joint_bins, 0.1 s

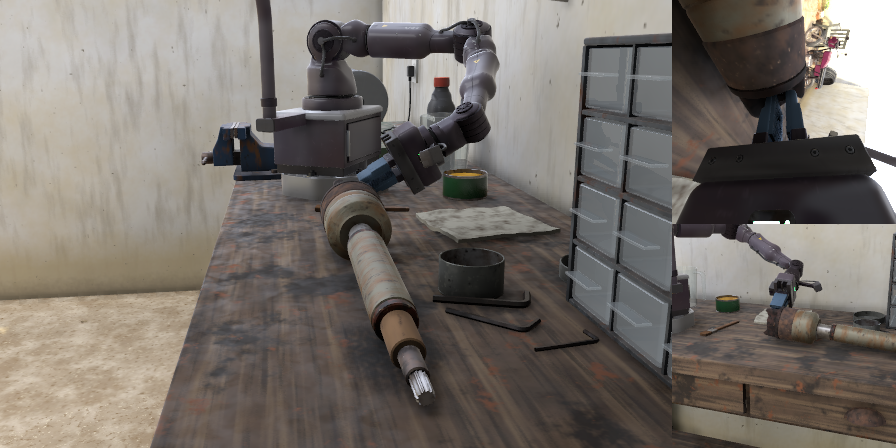R joints -4 90 -66 86 19 61 8, 230 -349 974, -76 -43 -48, -37 -32 87, 9. Camera 626 -1290 1169, -42 87 -25, 90 43 -2

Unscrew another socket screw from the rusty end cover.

133 114 133 134 134 121 119 65
